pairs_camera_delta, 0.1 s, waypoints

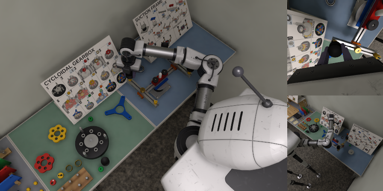R -72 -109 1219, -2 45 89, 97 23 -10, 37. Base. Camera 1227, 1 -45 -89

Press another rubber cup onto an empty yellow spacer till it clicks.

rotation rx=-0.2 ry=+0.0 rz=+0.0 grip=+21 | base forward=+0 left=+0 turn_left=+0.0
